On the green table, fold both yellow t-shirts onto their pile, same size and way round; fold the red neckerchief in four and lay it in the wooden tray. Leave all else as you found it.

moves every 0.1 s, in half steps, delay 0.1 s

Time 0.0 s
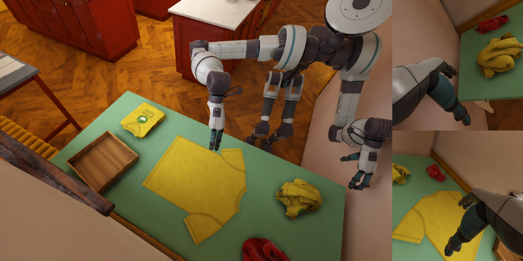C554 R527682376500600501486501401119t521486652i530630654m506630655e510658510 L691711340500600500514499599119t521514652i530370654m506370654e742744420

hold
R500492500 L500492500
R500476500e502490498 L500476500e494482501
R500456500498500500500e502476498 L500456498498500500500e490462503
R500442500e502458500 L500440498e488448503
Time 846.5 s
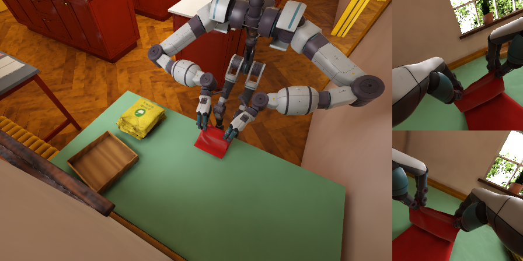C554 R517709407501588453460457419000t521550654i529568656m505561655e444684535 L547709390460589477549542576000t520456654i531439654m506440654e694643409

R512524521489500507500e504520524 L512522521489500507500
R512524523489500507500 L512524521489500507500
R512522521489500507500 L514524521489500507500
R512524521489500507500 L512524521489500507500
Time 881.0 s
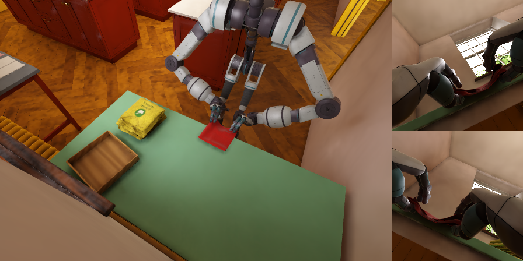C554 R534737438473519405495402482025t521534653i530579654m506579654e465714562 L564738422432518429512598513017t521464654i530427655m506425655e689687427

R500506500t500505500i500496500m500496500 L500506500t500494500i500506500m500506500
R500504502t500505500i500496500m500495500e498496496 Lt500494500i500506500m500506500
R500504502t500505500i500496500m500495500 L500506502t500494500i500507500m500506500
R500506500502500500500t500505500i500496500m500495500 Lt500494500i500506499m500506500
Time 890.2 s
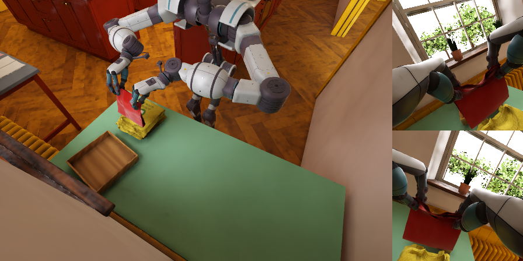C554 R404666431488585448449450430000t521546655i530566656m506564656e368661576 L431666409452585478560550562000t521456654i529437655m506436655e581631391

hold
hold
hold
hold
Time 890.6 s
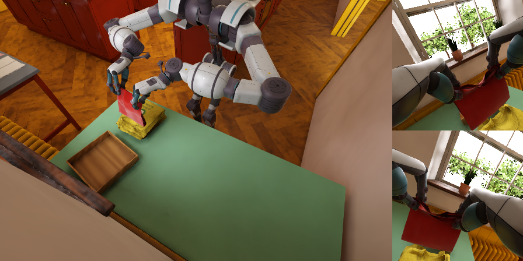C554 R405666431488585448449450430000t521546655i530566656m506564656e368661576 L432666409451585478560550562000t521456654i529437655m506436655e581631391

hold
hold
R500500498 L500500498
R493500491 L493500491
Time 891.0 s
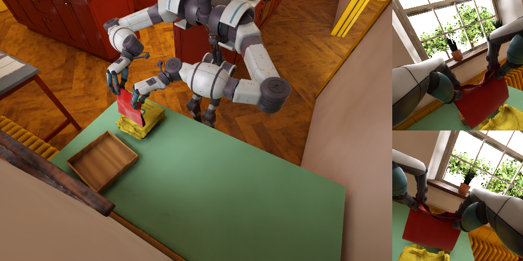C554 R405666431488585448449450430000t521546655i530566656m506564656e368661576 L432666409451585478560550562000t521456654i529437655m506436655e581631391

R484500479 L484500479
R475500464 L473500464
R468502453 L466502453e484496497
R463502447 L463504449e482496498
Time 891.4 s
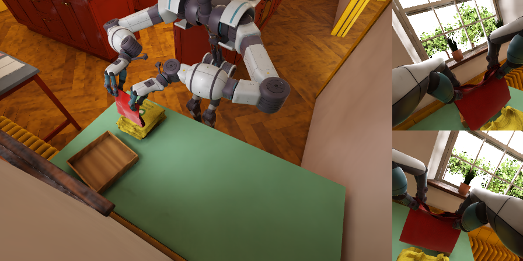C554 R401666426488585448449450430000t521546655i530566656m506564656e369661572 L428666404451585478560550562000t521456654i529437655m506436655e579631390

R461502447 L463504449e480498498
R463502449 L463502449e480500498
R464504451 L463502449e476502498
R464504451 L463502449e476500498
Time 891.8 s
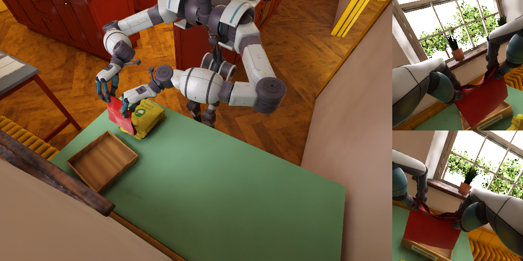C554 R394667415488585449449450430000t521546655i530566656m506564656e369661565 L420667394452585479560550562000t521456654i529437655m506436655e575631390

R464504451498498502500 L466506451e476502498
R464504451 L464506451500498502500e474502498
R462504451 L464506451e472502498
R464506451500500500500 L464504451e472502498
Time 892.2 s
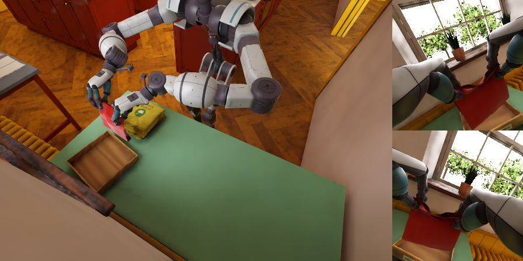C554 R387668405488585448450450430000t521546655i530566656m506564656e370661559 L413668384452585479560550563000t521456654i529437655m506436655e569631390

R462508453 L464508451e470504499
R464508451 L462510453e468504499
R462510451 L462510451e468504501
R462516451 L462514451e466506501
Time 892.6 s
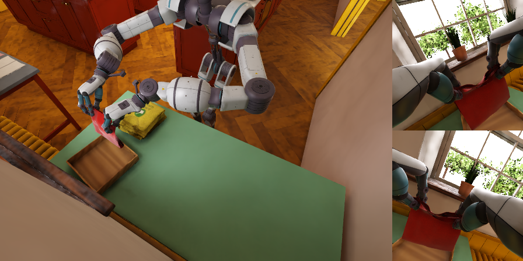C554 R379669396488585449450450429000t521546655i530566656m506564656e371660552 L405670374451585478560550563000t521456654i529437655m506436655e563631389

R460514453 L464516451e466506501
R462518453 L464520453
R462518453e509500465 L462520453
R462520453e511498465 L462520453
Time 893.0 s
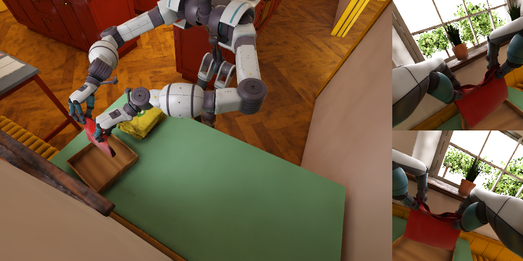C554 R371673386488585449450450429000t521546655i530566656m506564656e373660544 L398673364452585478560550563000t521456654i529437655m506436655e555632390

R462522455e511500465 L464522455
R464526457e513504467 L466524457
R466528459e513504467 L466526459
R466530461e515504467 L466528459
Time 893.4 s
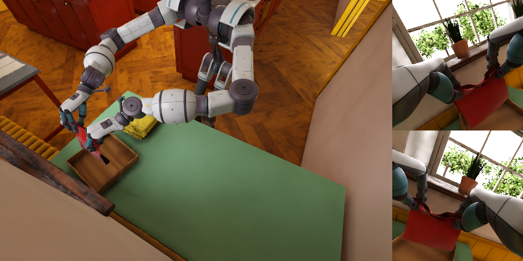C554 R364678377488585449450450429000t521546655i530566656m506564656e375660537 L391678355452585479560550563000t521456654i529437655m506436655e547634391

R468532461e517506466 L468534461
R469538463e517510466 L469540463
R471540464e517510466 L471542464
R475538472e516510473 L477536470
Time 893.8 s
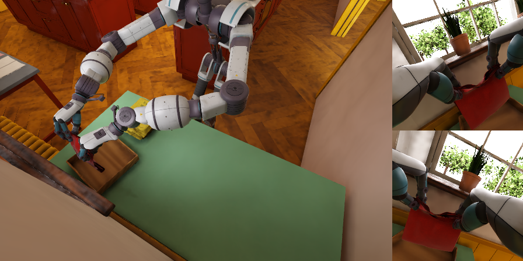C554 R358684369488585449450450429000t521546655i530566656m506564656e378661530 L384685347451585479560550563000t521456654i529437655m506436655e539638392

R484524479e512506479 L484526479
R491514491e507504489 L493514491
hold
hold
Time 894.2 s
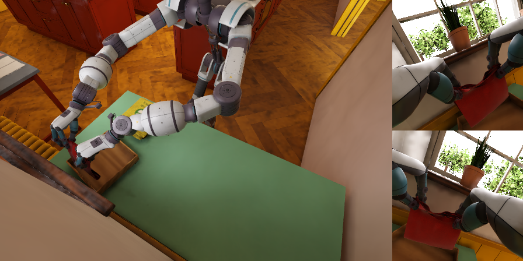C554 R354689366488585449450450429000t521546655i530566656m506564656e380662528 L381690344451585478559550563000t521456654i529437655m506436655e536640393

hold
hold
hold
hold
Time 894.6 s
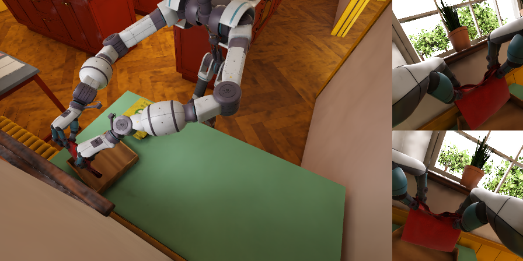C554 R355689366488585448450450430000t521546655i530566656m506564656e380662528 L381689344451585478559551563000t521456654i529437655m506436655e536640393

hold
hold
hold
hold
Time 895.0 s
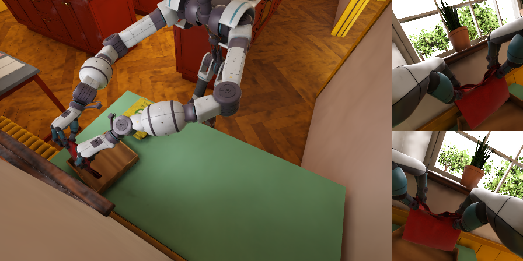C554 R355689366488585448450450430000t521546655i530566656m506564656e380662528 L381689344451584478559551563000t521456654i529437655m506436655e536640393

hold
R498504496 L498504496
R497508490 L495510492
R495516486 L493516489
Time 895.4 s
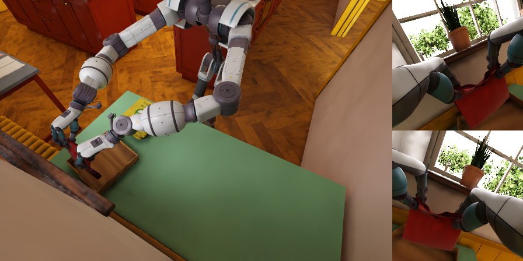C554 R354690365488585448450450430000t521546655i530566656m506564656e380662527 L381690343451584478559551563000t521456654i529437655m506436655e535640394

R493520485 L493520487500498500500
R493524487498498500500 L495522486
R495524488 L497524490
R497524494 L499522494500498500500
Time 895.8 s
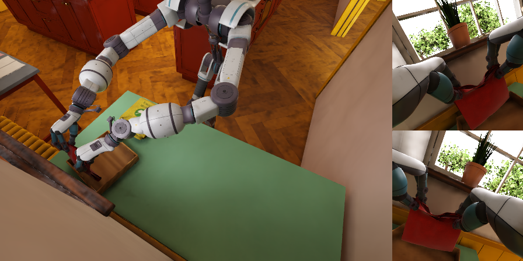C554 R353694362488584448450449429000t521546655i530566656m506564656e382663524 L380694341451585478559550563000t521456654i529437655m506436655e533643395

R500522496 L500522498
R502524500500498500500 L502522500498496500500
R502524502 L504524502
R504524504500498500500 L505526508500498500500e504514502
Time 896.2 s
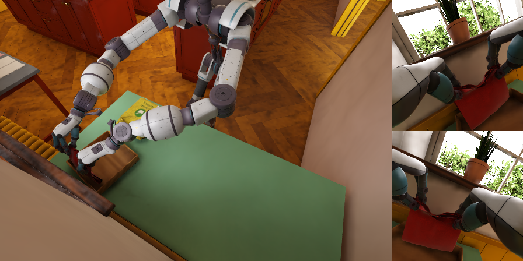C554 R353698362489584448451449429000t521546655i530566656m506564656e384666524 L380698340452584477558551564000t521456654i529437655m506436655e533647396

R507522505500498500500 L509522509500498500500
R507520509 L509518511500498500500
R509518511500498500500 L511520513500498500500
R509518513e495504514 L511518515500498500500
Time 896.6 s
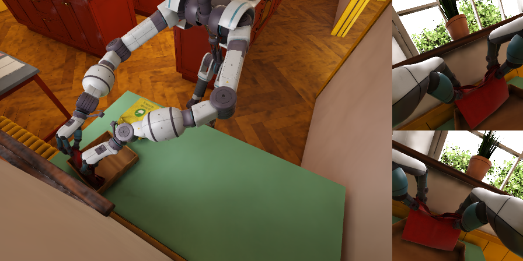C554 R354703363489584447452449429000t521546655i530566656m506564656e384668526 L382703342452584476557551565000t521456654i529437655m506436655e534650396

R511518515500498500500e495504516 L514518517
R511516515500498500500e496508518 L513514515500498500500
R513516515 L514518517
R511518515500498500500 L512522517
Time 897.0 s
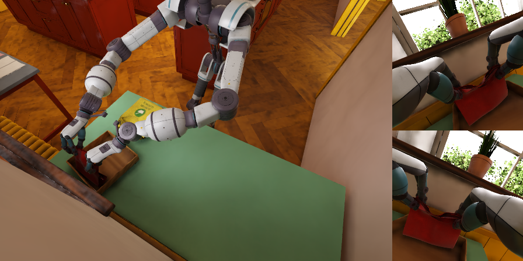C554 R357706366490584447453449428000t521546655i530566656m506564656e383670529 L384706345452584475556551566000t521456654i529437655m506436655e537653396

R509516515500498500500 L510516517
R509516515 L511514515500498500500
R511516515502498498500 L512518517
R513518515 L512518517502498498500
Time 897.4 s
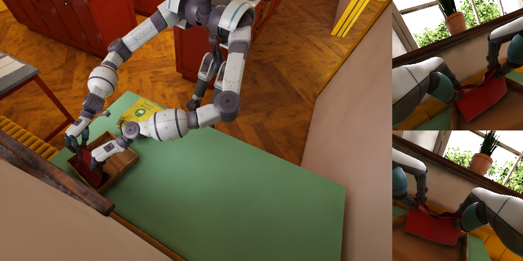C554 R359709369490584447454449427000t521546655i530566656m506564656e383673532 L386709349453584475556551566000t521456654i529437655m506436655e540656396

R509518515 L511516515
R511518515 L511516515e510502499
R509514515 L511518515
R512516517502498500500 L512516517
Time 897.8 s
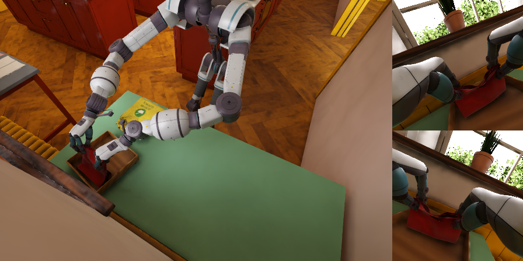C554 R361713372491585448454450427000t521546655i530566656m506564656e383675535 L389713352454585475556550567000t521456654i529437655m506436655e542657396

R512518517 L512516519502498500500
R509512513 L509514513
R507510509 L507508509
hold
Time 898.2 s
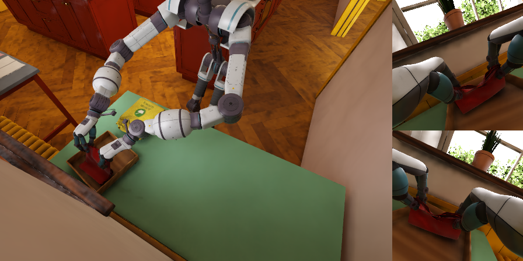C554 R363716375492585448454451426000t521546655i530566656m506564656e383677538 L391716355454585475555549567000t521456654i529437655m506436655e544660397

hold
hold
L500502500
hold
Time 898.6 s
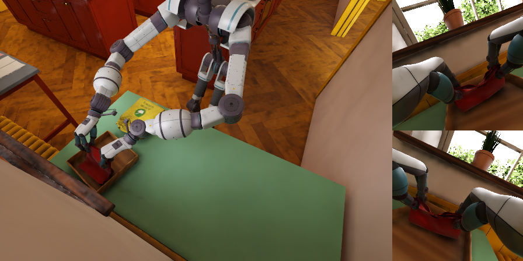C554 R363716376492585448454451426000t521546655i530566656m506564656e383677538 L391716355454585475555549567000t521456654i529437655m506436655e544660397

hold
hold
hold
R502500500
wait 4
R500502502 L502502502
R503506506502500498500 L505506506
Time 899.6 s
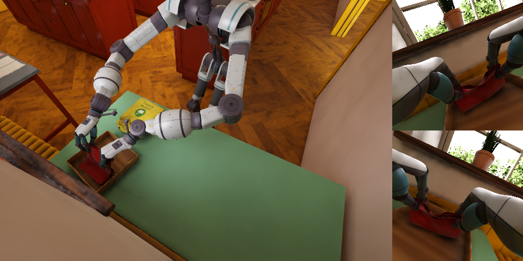C554 R364716375492585448454451426000t521546655i530566656m506564656e383677538 L391716356454585475555549567000t521456654i529437655m506436655e544660397

R505512510 L507512511502500498500
R507514511502498498500 L509516513
R507518513 L509516513502498498500
R507516513502498498500 L511518515
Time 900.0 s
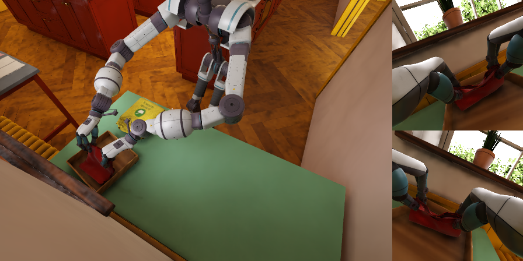C554 R365719377493586449454452425000t521546655i530566656m506564656e382678540 L393719358455586476555548568000t521456654i529437655m506436655e546661397

R509518515 L509516515502500500500e506502499
R507516513 L511518515504500498500
R509518513502498498500 L509516513
R509518513504498498500 L507516515502498498500
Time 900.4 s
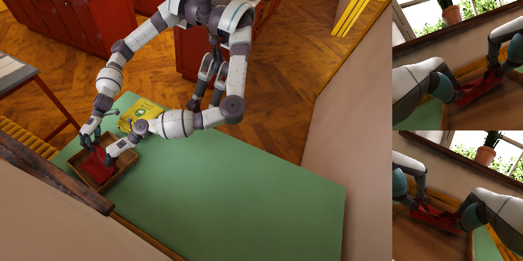C554 R366722380494586450454453425000t521546655i530566656m506564656e383680543 L395722361456587477555546569000t521456654i529437655m506436655e547662397

R507516513 L507518515
R507518513 L507518515
R507518513502498500500e497502512 L511518513502498500500
R509518513e495500510 L509516513
